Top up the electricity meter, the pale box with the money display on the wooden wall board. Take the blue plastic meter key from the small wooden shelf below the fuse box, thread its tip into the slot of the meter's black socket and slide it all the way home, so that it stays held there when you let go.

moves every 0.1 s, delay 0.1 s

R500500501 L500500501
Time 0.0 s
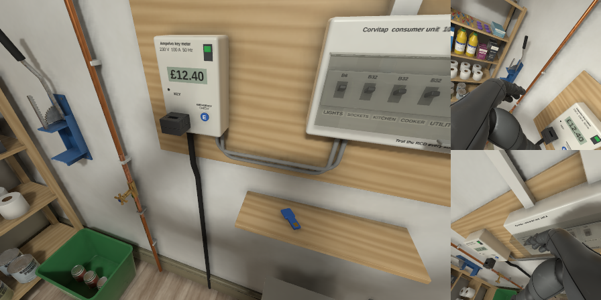C532 R571497293412538530535510593096t515488623i521606624m504606625r487607622l472604602e627550237 L439494297542541581589497455096t515512623i521394624m504394625r487393622l472396602e379518235

Lm500502500
Li498500500m500519499r500511501l500502501
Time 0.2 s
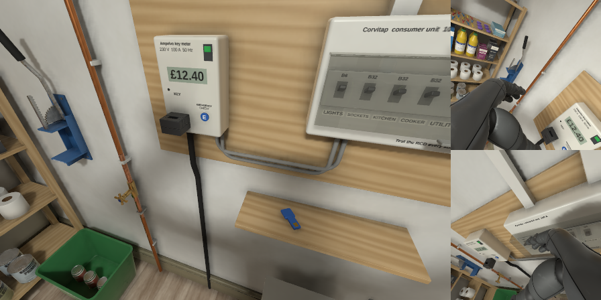C532 R571497293412538530536510593096t515488623i521606624m504606625r487607622l472604602e627550237 L439494297542541581589497455096t515512623i521394624m504394625r487393622l472396602e379519235

Li496500500m500544485r500542494l502524507
Li495500500m502555462r502563467l506554496
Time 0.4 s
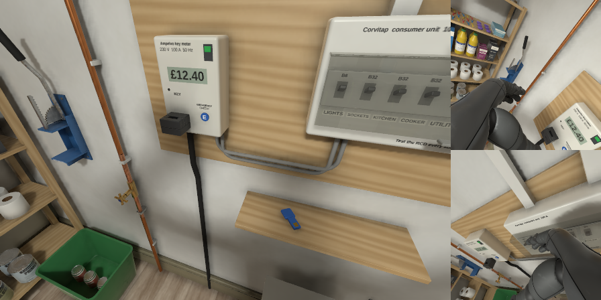C532 R571497293412538530535510593096t515488623i521606624m504606625r487607622l472604602e627550237 L439494297542540581589497455096t515512623i520394624m504407625r487401622l472398603e379519235

Lm502540457r503550448l507560468
Li498500500m502517470l505537455
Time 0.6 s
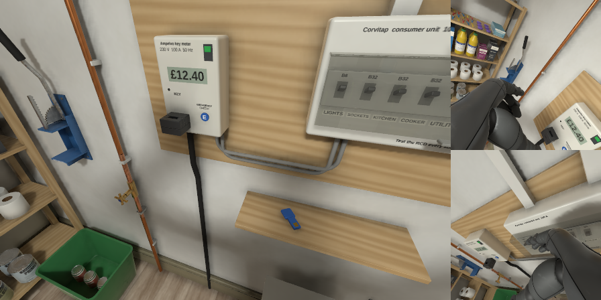C532 R571497293412538530536510593096t515488623i521606624m504606625r487607622l472604602e627550237 L439494297542540581589497455076t515512623i517395624m505448599r488451602l476439605e379519235

Ll501510465
Lm500501494l500500486
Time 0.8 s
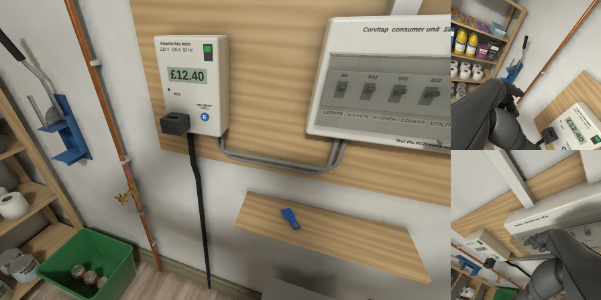C532 R571497293412538530535510593096t515488623i521606624m504606625r487607622l472604602e627550237 L439494297542540581589497455071t515512623i516395624m506457580r490461572l479462570e379519235

Li500501500m500500495r500499495l500499494
L497506506500503502500t500494501i500506501
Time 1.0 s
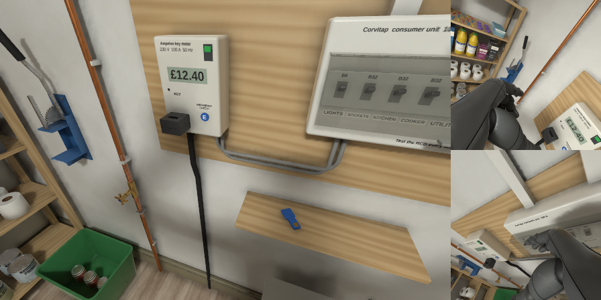C532 R571497293412538530535510593096t515488623i521606624m504606625r487607622l472604602e627550237 L439494297542540581589497455072t515512623i515395624m506457577r490461570l478462562e379519235

L492516512500507505500t500489501i500511501e485522509
L488528520499514508500t500488501i500514501e476538522
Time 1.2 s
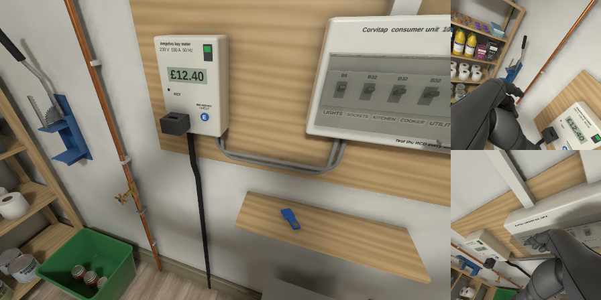C532 R571497293412538530535510593096t515488623i521606624m504606625r487607622l472604602e627550237 L438496298544541580588499452066t515509624i515399625m506457574r490460567l478461560e378520236

L487536527499519512500t500487500i500514500
L490540532500522514500t500488500i500511500
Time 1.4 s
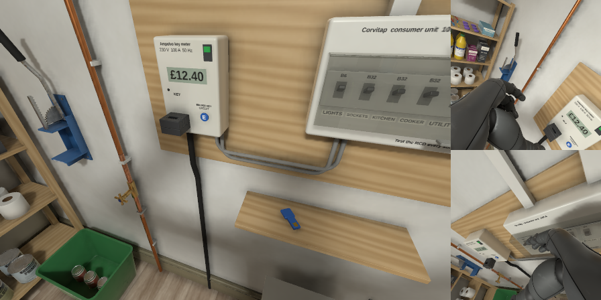C532 R571497293412538530536510593096t515488623i521606624m504606625r487607622l472604602e627550237 L436502302549545575582504443053t515500624i516409625m506457574r490460566l479461560e373527239

R500500503 L495542534500523515500t500494500i500506500
L501540533500523515500i500501500
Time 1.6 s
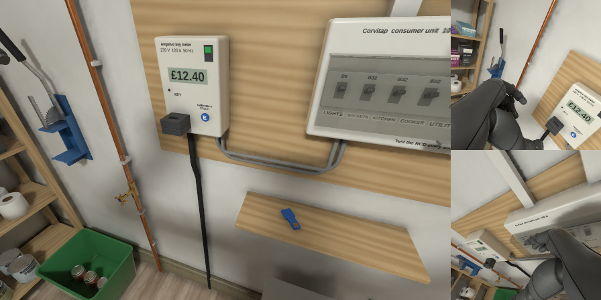C532 R571497293412538530536510593096t515488623i521606624m504606625r487607622l472604602e628550237 L435511308556550566571512431041t515493624i516416625m506457574r490460566l479461560e368539252

L506538532501522515500t500490500i500510500m500500499r500500499l500500499e521567591
L510538532501522515500t500499500i500501500m500499500r499500500l501500500e530566579
